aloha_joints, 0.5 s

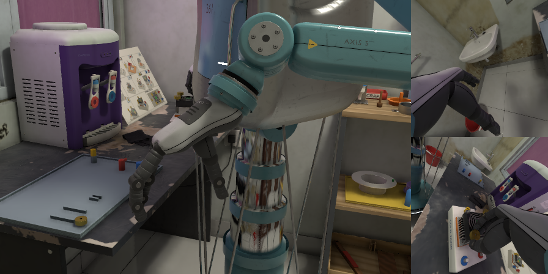R joints -43 33 90 37 81 -97 -123, -119 -639 843, 0 0 -100, 96 28 0, 22, tips 15 28 124, 24 65 125, 6 65 126. L joints -21 56 3 134 29 -64 38, 350 340 921, 0 0 -100, -100 0 0, 96, tips 15 12 123, 21 -106 124, 4 -106 125. Torso joints 379. Base. Camera 533 788 1163, -41 -86 -31, -90 43 2
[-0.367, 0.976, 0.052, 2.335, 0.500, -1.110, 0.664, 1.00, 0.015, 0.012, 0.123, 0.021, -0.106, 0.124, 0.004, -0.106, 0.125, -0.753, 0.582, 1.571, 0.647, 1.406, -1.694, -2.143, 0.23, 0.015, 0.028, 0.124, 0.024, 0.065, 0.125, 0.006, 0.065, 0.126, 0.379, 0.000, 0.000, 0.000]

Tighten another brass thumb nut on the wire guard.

[-0.367, 0.976, 0.052, 2.335, 0.500, -1.110, 0.664, 1.00, 0.015, 0.012, 0.123, 0.021, -0.106, 0.124, 0.004, -0.106, 0.125, -0.716, 0.404, 1.650, 0.919, 1.405, -1.562, -1.772, 0.03, 0.016, 0.039, 0.121, 0.023, 0.058, 0.124, 0.006, 0.058, 0.123, 0.379, 0.000, 0.000, 0.000]
